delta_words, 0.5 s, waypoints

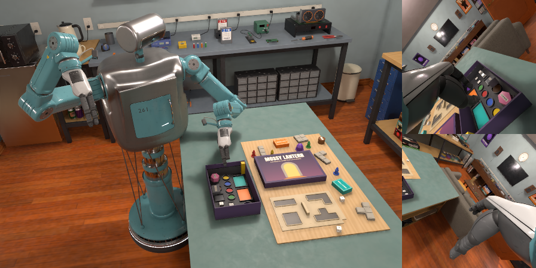R -376 483 871, 0 100 0, 44 0 -90, 96, tips 15 -12 123, 21 106 124, 4 106 125. L 48 841 1047, 5 97 -23, -3 23 97, 12, tips 15 -27 125, 15 -66 126, 7 -43 72. Base. Camera 958, -3 56 83, 100 6 0

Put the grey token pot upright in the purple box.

R right 0 L left 38 down 15 near 73 tipaway 29 ccw 3 tipleft 3 open 15t500510500i500490500m500500502 B500500500
